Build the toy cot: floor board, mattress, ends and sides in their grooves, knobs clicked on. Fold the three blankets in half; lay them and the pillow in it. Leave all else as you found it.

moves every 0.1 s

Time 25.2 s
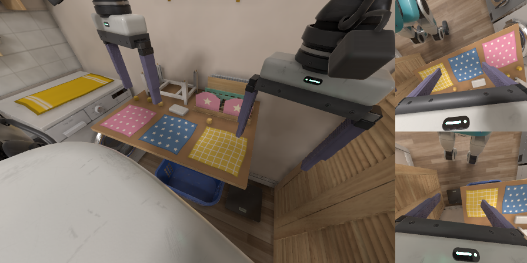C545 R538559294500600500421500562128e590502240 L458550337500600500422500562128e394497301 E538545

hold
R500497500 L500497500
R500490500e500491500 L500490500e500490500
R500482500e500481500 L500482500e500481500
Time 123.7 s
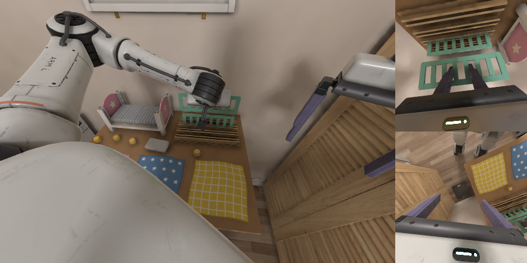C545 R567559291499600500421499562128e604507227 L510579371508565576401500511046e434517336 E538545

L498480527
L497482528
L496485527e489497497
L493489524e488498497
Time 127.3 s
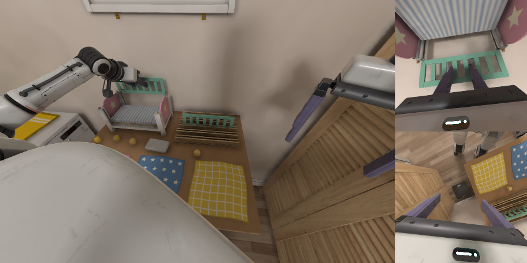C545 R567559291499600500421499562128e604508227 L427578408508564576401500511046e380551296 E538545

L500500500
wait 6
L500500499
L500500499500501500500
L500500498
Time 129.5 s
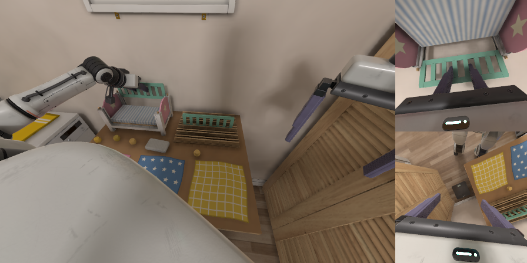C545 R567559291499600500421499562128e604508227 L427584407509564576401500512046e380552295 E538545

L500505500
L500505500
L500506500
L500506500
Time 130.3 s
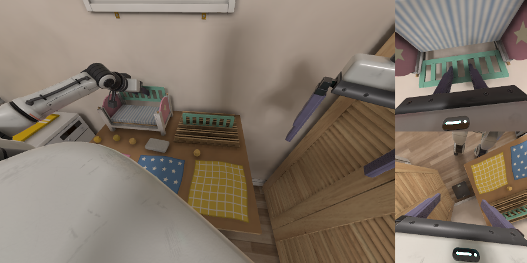C545 R567559291499600500421499562128e604507227 L427589407509564576401500512046e380553294 E538545

L500506500
L500505500
L500505500
L500506500
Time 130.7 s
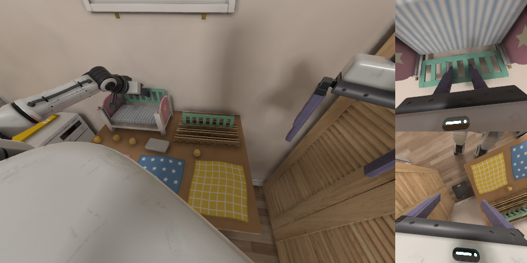C545 R567559291499600500421499562128e604508227 L427591407509564576401500512046e379553294 E538545

L500506500
L500506500
L500506500
L500505500
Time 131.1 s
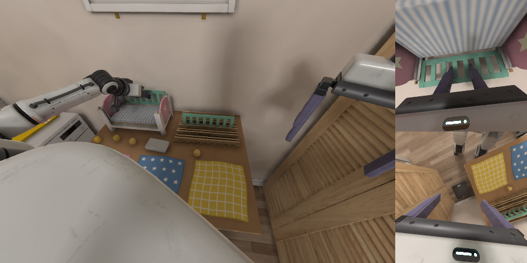C545 R567559291499600500421499562128e604508227 L427594407509564576401500512046e379553294 E538545

L500505500
L500505500
L500506500e501504500
L500506500
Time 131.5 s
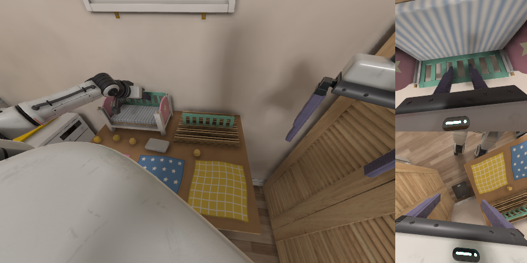C545 R567559291499600500421499562128e604507227 L427596407509564576401500512046e379553294 E538545

L500505500
L501505500
L500506500
L500505500
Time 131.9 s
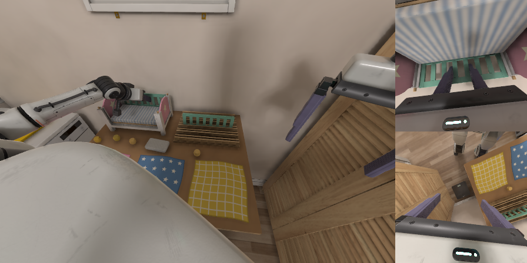C545 R567559291499600500421499562128e604507227 L427599407509564576401500512046e379553294 E538545

L500505500
L500506500
hold
hold
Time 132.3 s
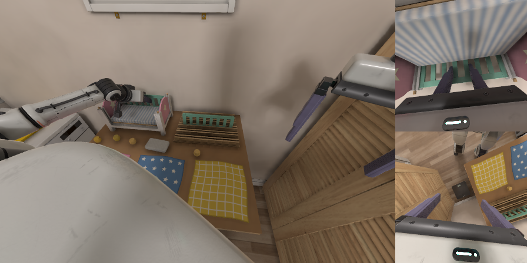C545 R567559291499600500421499562128e604507227 L427600407509564576401499512046e379553294 E538545

hold
L500503500500500499510
L500504500500500499507
hold
hold
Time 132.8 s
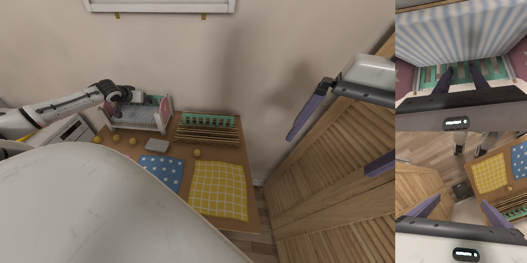C545 R567559291499600500421499562128e604508227 L427601407509564576401499512053e379554294 E538545

L500502501
hold
hold
hold
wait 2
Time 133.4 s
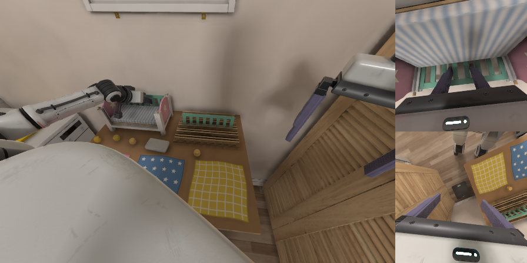C545 R567559291499600500421499562128e604507227 L427601407509564576401500512053e379554293 E538545

L500498499
L500497497
L500496494
L499494492
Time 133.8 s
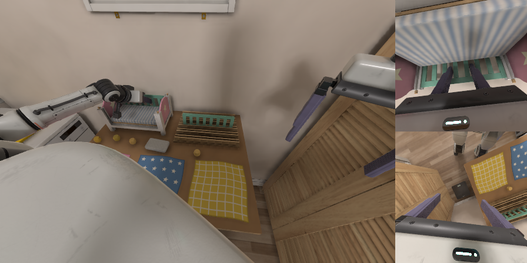C545 R567559291499600500421499562128e604507227 L427600406509564576401500512053e379554292 E538545

L499492490
L499491490
L499492491
L499493492
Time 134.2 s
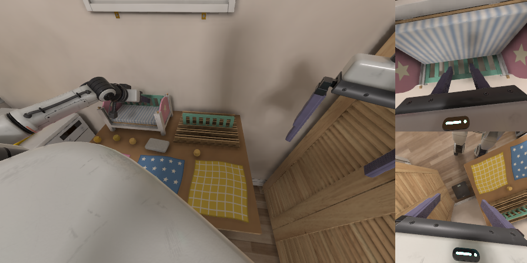C545 R567559291499600500421499562128e604507227 L426596401509564576401500512053e378555288 E538545

L499495494
L500497496
L500498498
hold
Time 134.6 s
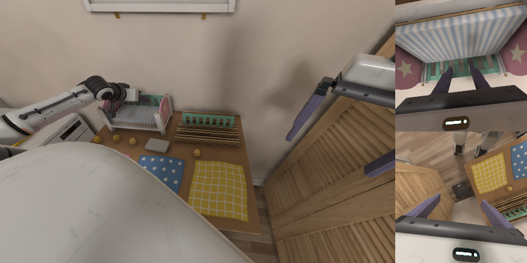C545 R567559291499600500421499562128e604507227 L426595400509564576401500512053e377556287 E538545

hold
hold
L500495498499500500500
L500489496498500500495
L500483494497500501500
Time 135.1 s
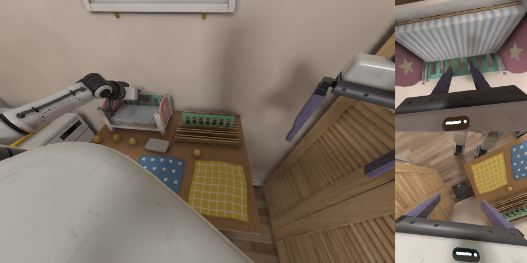C545 R567559291499600500421500562128e604507227 L426592399509565575401500512053e377555287 E538545

L501478492496500501491
L503476490495500501500
L505477490493501501488
L509481491492505502500
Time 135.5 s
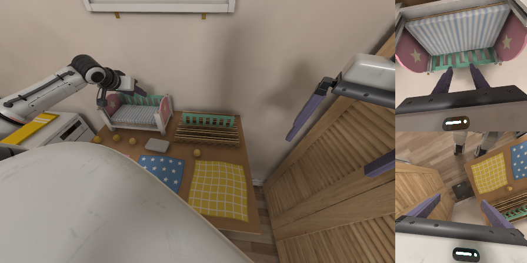C545 R567559291499600500421499562128e604507227 L427582395509571570401500513053e378552289 E538545

L514485491492510502500
L520487491492511502500
L525488491492511503493
L528490490492511503500
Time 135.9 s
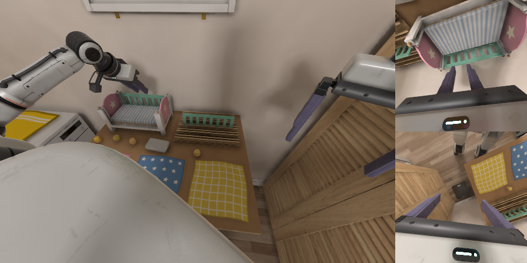C545 R567559291499600500421500562128e604507227 L436576391516579559404498528034e380548297 E538545

L529492490491511503497
L530494491491511503500
L529497492492511502500
L527498493494512502500
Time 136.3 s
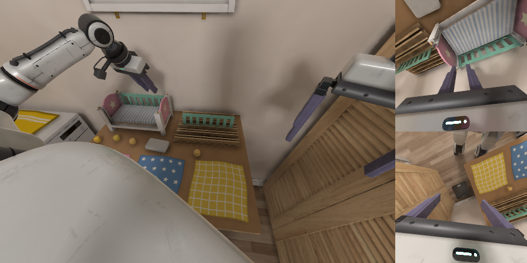C545 R567559291499600500421500562128e604507227 L449574387521587545410499544031e385541306 E538545

L525500493495513503497
L525501494496513503500
L524502494497513503500
L523502494498513503500
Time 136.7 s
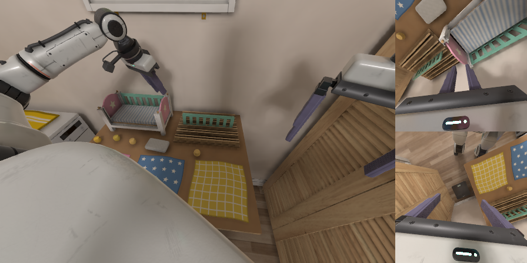C545 R567559291499600500421500562128e604507227 L458574384525590536419499559028e390536313 E538545

L524502494498514503500
L524503494498514503500
L524503494498513503497
L523503494498513503500e515488512
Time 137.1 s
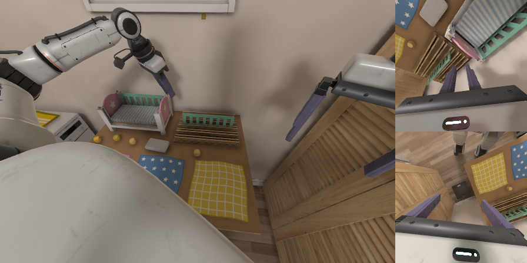C545 R567559291499600500421500562128e604507227 L469575381527593527433497574028e395532319 E538545

L523504494497514503496e515487512
L523504495498514503500
L523506495498513503500
L524505495498513503500
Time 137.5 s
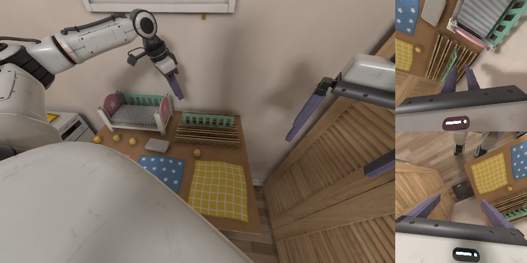C545 R567559291499600500421500562128e604508227 L480577379526595517452498588024e403527324 E538545

L524505494497513503500
L523506495497513503500
L523506495498513503500
L525507495499514503497
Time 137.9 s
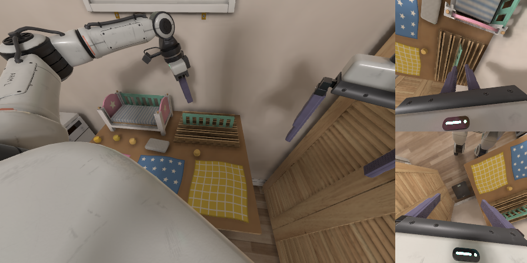C545 R567559291499600500421500562128e604508227 L491580376524597508471500596024e413524330 E538545

L526509496499514503500
L528512496500513502500e526494510
L529515496500513502500
L527519496500514502500
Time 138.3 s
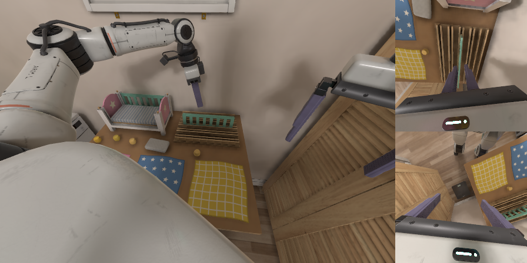C545 R567559291499600500421500562128e604508227 L503585375521598502492500600021e425522335 E538545

L525523496500514502500
L518525497500511502500
L511525498501509502500
L506525500501505501500
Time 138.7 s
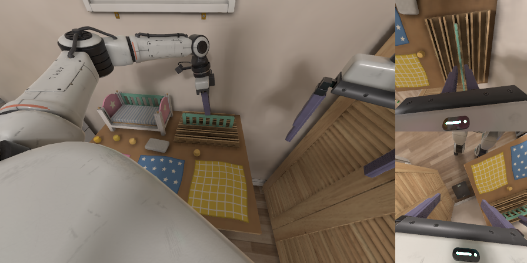C545 R567559291499600500421500562128e604507227 L511596373517599498510500599021e434525338 E538545

L503524500
L501519500e502503501
L501513500
L501506500
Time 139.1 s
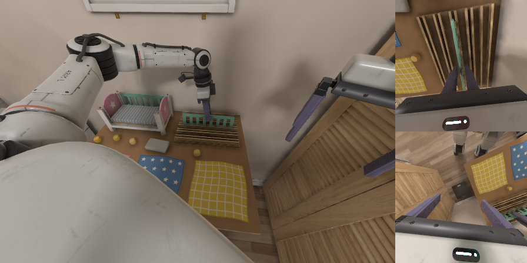C545 R567559291499600500421499562128e604508227 L512604373517599498511500599021e436527338 E538545

hold
hold
L499500500
L500500500500500500479
L500500500
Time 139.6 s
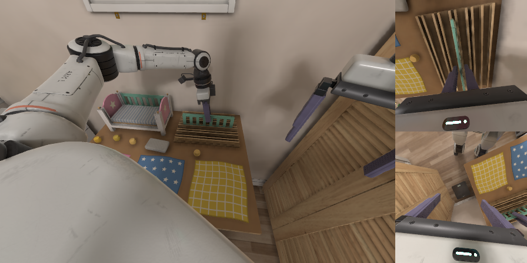C545 R567559291499600500421499562128e604508227 L512605373517599498511500599018e436528338 E538545

hold
hold
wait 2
L500496500
L500491500
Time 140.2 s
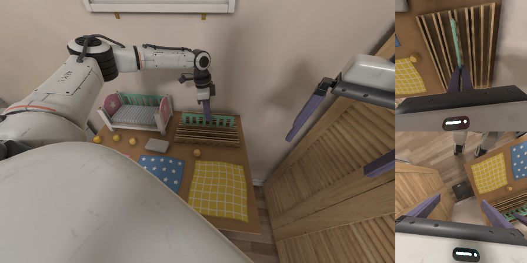C545 R567559291499600500421499562128e604508227 L512605373517599498511500599006e435528338 E538545

L500485500
L501480500
L500475499
L500471498
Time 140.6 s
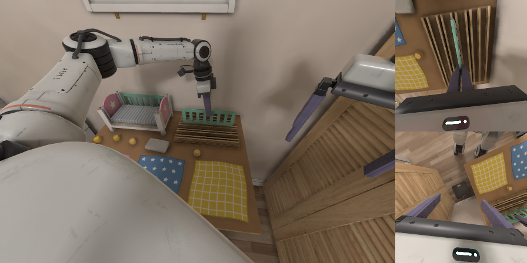C545 R567559291499600500421499562128e604508227 L512596373517598498511500599006e435525338 E538545

L498469496
L498468495
L496469493e496486496
L496470491
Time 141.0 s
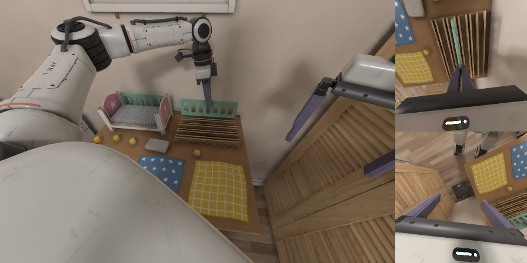C545 R567559291499600500421500562128e604508227 L511582371517598498511500599006e433520337 E538545

L495474491
L493478491
L488481490
L482482489
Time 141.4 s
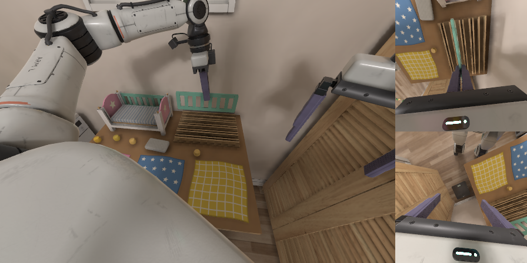C545 R567559291499600500421499562128e604507227 L508572367517598499511500599006e429517335 E538545

L476483490
L472485491
L469488492
L469491493
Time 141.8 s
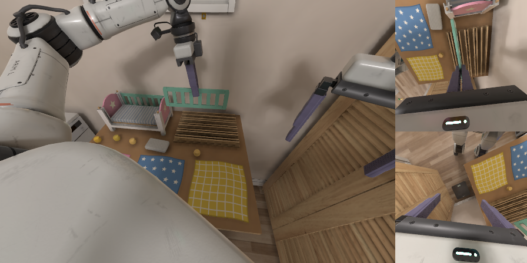C545 R567559291499600500421499562128e604507227 L496565363518598499511499599006e419517331 E538545

L470495496e478505491
L472498500e480505491
L472500502e481506491
L471500502
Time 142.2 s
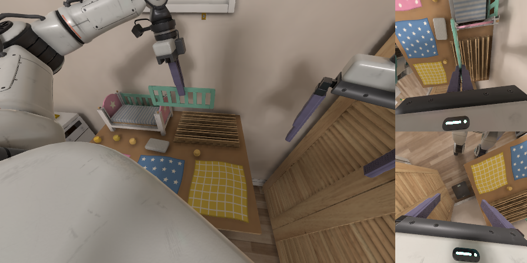C545 R567559291499600500421499562128e604508227 L483564362517598498511500599006e409520327 E538545

L471500502
L471500502
L470500502
L469500502
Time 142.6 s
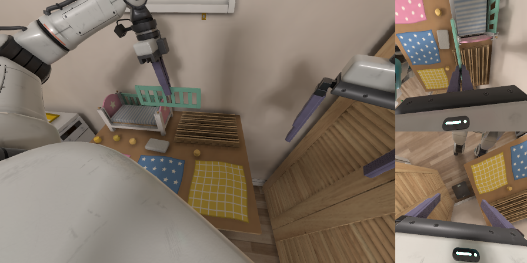C545 R567559291499600500421499562128e604508227 L470564363517598498511500599006e402525323 E538545

L469500502
L469499503
L469499503
L469500503
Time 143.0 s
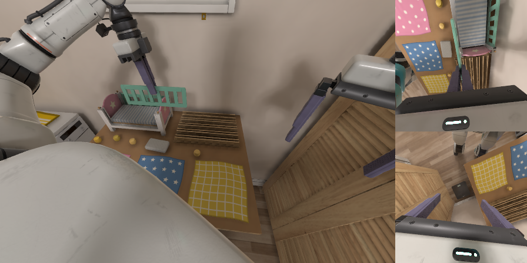C545 R567559291499600500421499562128e604508227 L456564364517598498511500599006e395530318 E538545

L469501503
L470500503
L470500503
L471500503
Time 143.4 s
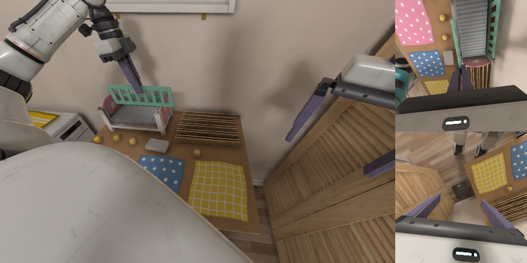C545 R567559291499600500421499562128e604508227 L443564365517598498511500599006e391534314 E538545

L478500503500501500500
L486500502
L489500501
L489500501
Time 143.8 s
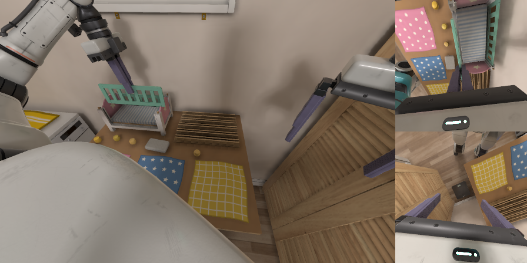C545 R567559291499600500421499562128e604508227 L435564366517598498512500599006e389536312 E538545

L488500502
Re499500500 L482503503e494498493
L474507503
L473511502
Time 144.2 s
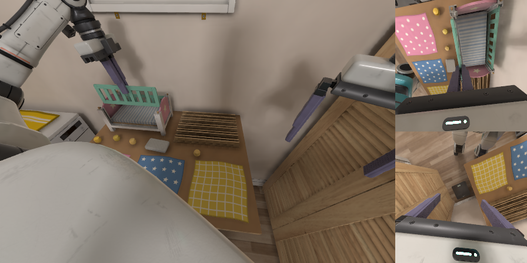C545 R567559291499600500421499562128e604508227 L428566367517598498512500599006e387536310 E538545

L482512502
L494512501
L500511500
L500507500
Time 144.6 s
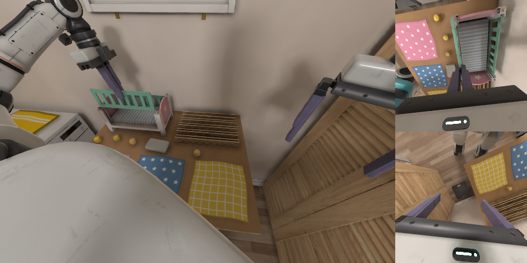C545 R567559291499600500421499562128e604508227 L423571367517598498512500599006e385537306 E538545

L500503500
hold
hold
hold
L500500499
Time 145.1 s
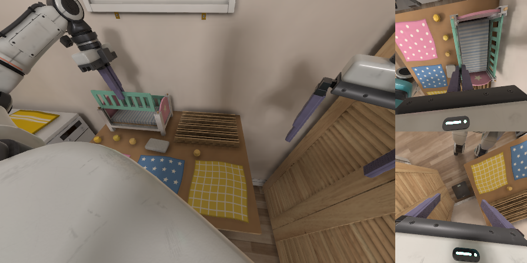C545 R567559291499600500421499562128e604508227 L423572367517598498512500599006e384537306 E538545

L500501498
L500503499
L500505500
L500506500
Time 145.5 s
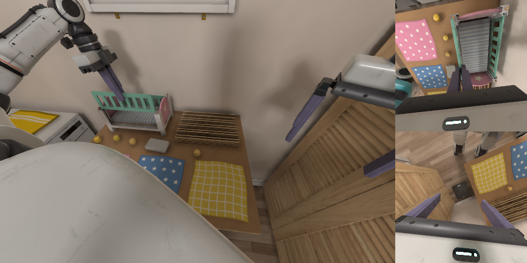C545 R567559291499600500421499562128e604508227 L423573367517598498512500599006e384537305 E538545

L500506500
L500505500
L500505500
L500506500
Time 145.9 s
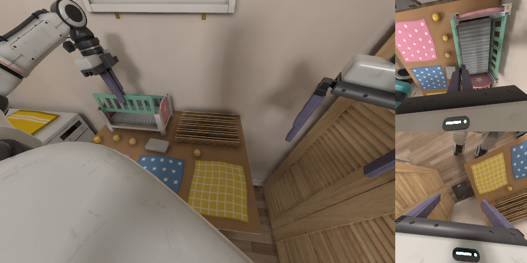C545 R567559291499600500421499562128e604508227 L423575367517598498512500599006e383537305 E538545

L500506500
L500505500
L500505500
L500505500
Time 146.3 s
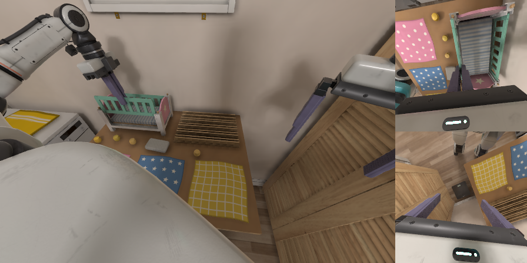C545 R567559291499600500421499562128e604508227 L423578367517598498512500599006e383537304 E538545

L500505500
L500506500
L500506500
L500505500
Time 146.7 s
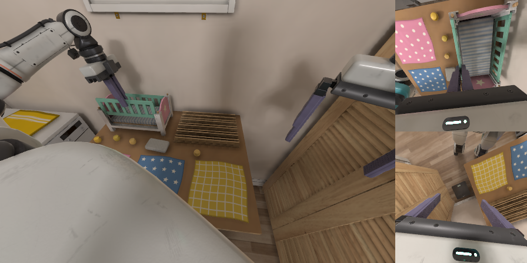C545 R567559291499600500421499562128e604508227 L423581367517598498512500599006e383537303 E538545

L500505500
L500506500
L500506500
L500505500
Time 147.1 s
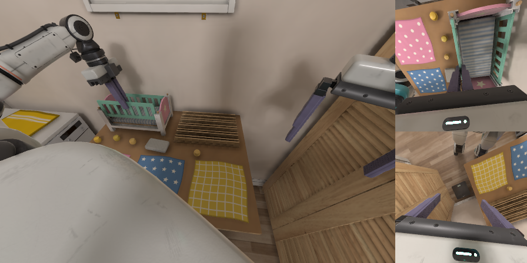C545 R567559291499600500421499562128e604508227 L423583367517598498512500599006e382537302 E538545

L500505500
L500505500
L500505500
L500505500
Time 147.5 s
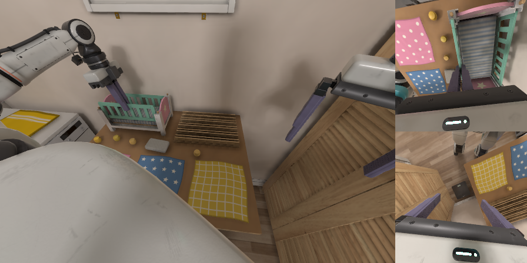C545 R567559291499600500421499562128e604508227 L423586367517598498512500599006e382537302 E538545

L500506500
L500506500
L500505500
L500505500
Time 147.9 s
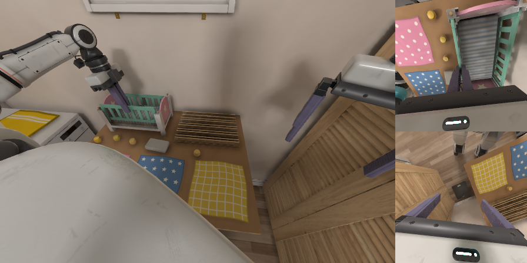C545 R567559291499600500421499562128e604508227 L423588367517598498512500599006e382537301 E538545

L500506500
L500506500
L500505500
L500505500
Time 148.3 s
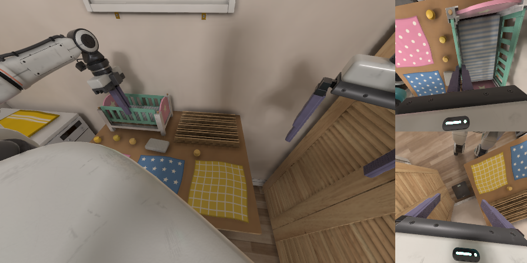C545 R567559291499600500421499562128e604508227 L423591367517598498512500599006e381537301 E538545

L500505500
L500505500
L500506500
L500506500
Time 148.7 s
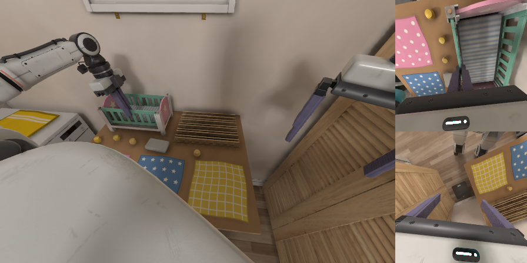C545 R567559291499600500421499562128e604508227 L423593367517598498512500599006e381537301 E538545

L500505500
L501505500
L501505500
L500504500
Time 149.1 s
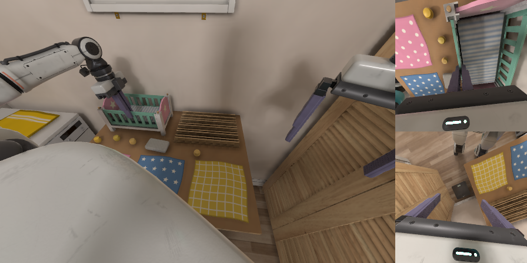C545 R567559291499600500421499562128e604508227 L424595367517598498512500599006e381537300 E538545

hold
hold
L500501500500500500514
hold
hold
